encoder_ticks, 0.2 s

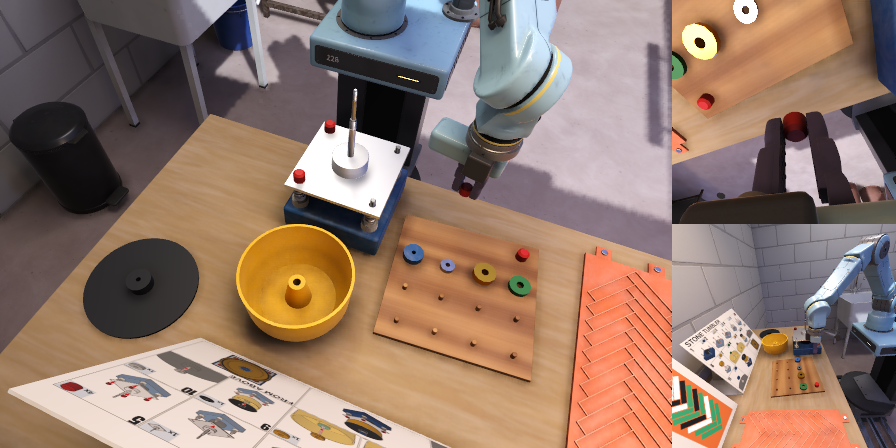R joints -36 44 -5 86 -11 59 26, 550 319 112, 1 0 -100, -22 -98 -1, 17. Torso joints 541. Base. Camera 1016 275 605, -55 -19 -82, -37 93 3
1639,2546,1994,3021,1917,2719,2349,17,541,0,0,2048

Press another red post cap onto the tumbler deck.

1674,2474,1993,3119,1921,2693,2319,0,541,0,0,2048
